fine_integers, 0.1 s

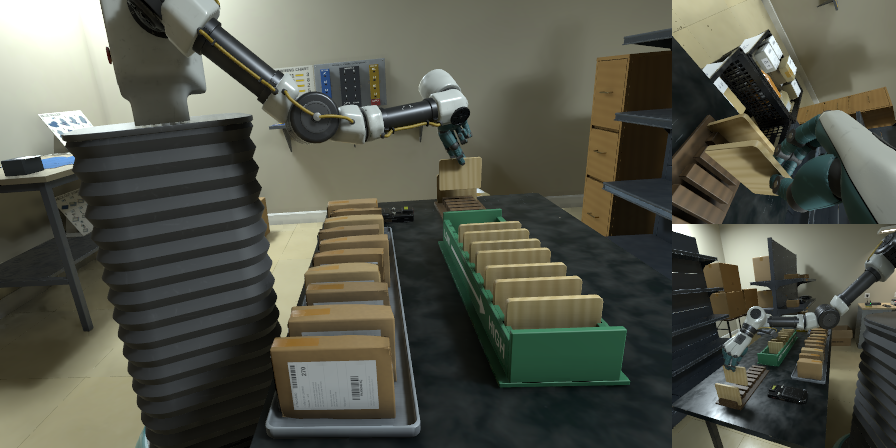R 659 -154 887, 40 -14 -91, 44 90 6, 3, tips 15 38 124, 24 56 125, 6 56 125, -10 40 61, -21 40 55. Base. Camera -19 -1054 1093, 32 89 -31, 93 -36 -9
65948,-15382,88699,6315,26332,-619,326,1493,3797,12394,2427,5606,12517,595,5640,12490,-961,4020,6057,-2075,4032,5509,0,0,0

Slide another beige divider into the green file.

63316,-19730,90412,6297,26357,-723,0,1687,5118,11893,2256,4837,12232,557,4970,12196,-964,4018,5815,-2083,4013,5365,4,5,2
